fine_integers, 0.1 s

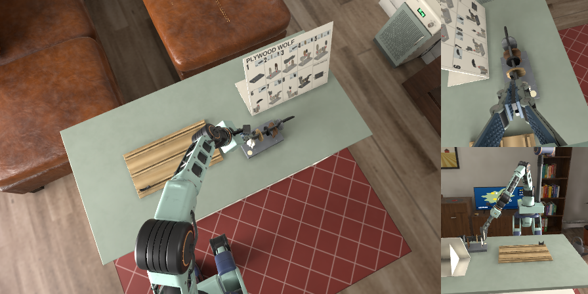R 504 -423 206, 5 -59 -80, -100 -6 -1, 5. Base. Camera 270 -198 1153, 24 -11 -96, -43 -90 0
50429,-42275,20629,19218,-18093,6490,510,0,0,0

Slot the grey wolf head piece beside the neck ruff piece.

50434,-42275,20528,19224,-18099,6482,1610,-3,-11,0
